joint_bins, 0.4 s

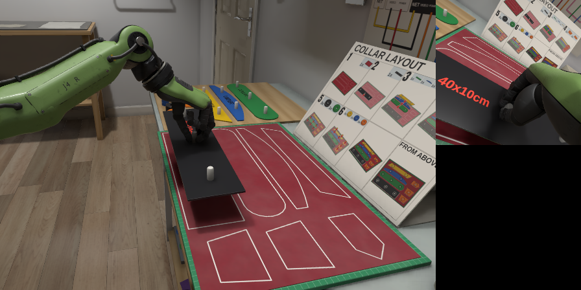R joints 31 27 77 -77 37, 620 -438 97, 5 -4 -100, 71 -70 7, 3, tips 16 37 125, 24 54 126, 6 56 126, -10 42 58. Torso joints 712. Base. Camera 134 -845 397, 73 51 -45, 59 -81 3

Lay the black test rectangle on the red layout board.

129 123 105 146 128 0 128 128 128 128 128 128 128 128 128 128 128 128 128 128 128 128
